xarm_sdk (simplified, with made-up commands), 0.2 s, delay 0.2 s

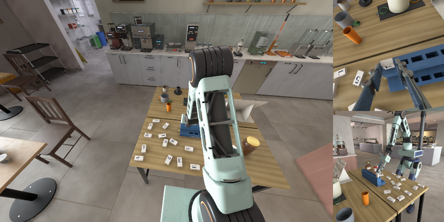R 582 67 150, 62 4 -78, -1 -100 -5, 36. Base. Camera 1 145 822, 70 9 -71, 13 -99 0
arm.set_servo_cartesian([581.7, 66.8, 149.6, -176.3, -38.2, -2.7])
arm.set_gripper_position(221)
base.move(0.0, 0.0, 0.0)

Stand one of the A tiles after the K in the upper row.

arm.set_servo_cartesian([553.4, 91.0, 174.2, -181.5, -34.3, 6.3])
arm.set_gripper_position(289)
base.move(0.0, -0.2, 0.0)
